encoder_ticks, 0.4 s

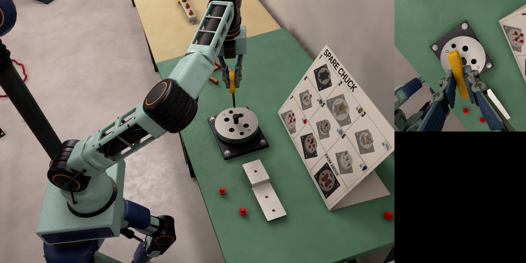R joints 13 55 89 79 125 -95 -16, 487 278 234, 0 1 -100, 99 -11 0, 17. Torso joints 330. Base. Camera 416 -611 1015, -5 66 -75, 99 -6 -12
2198,2676,3062,2946,3466,969,1862,17,330,0,0,2048

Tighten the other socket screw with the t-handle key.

2167,2731,3111,2939,3404,935,1417,0,330,0,0,2048
